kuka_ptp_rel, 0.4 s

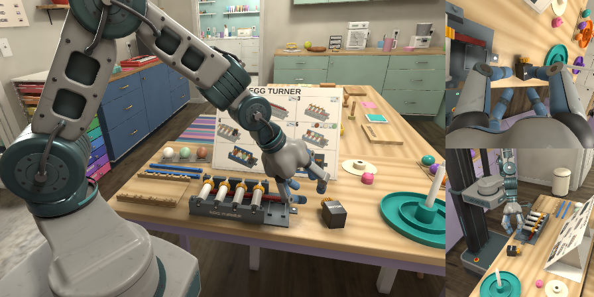R joints -59 114 24 115 2 6 60, 426 -277 112, 31 -49 -82, -48 -82 31, 48, tips 0 -33 157, 33 0 157, 0 34 158, -33 0 157. Torso joints 581. Base. Camera -148 -249 493, 85 27 -44, 28 -96 -4

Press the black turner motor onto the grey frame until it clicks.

PTP_REL {A1 0.42, A2 0.81, A3 1.29, A4 -0.02, A5 0.08, A6 -4.16, A7 -1.66}
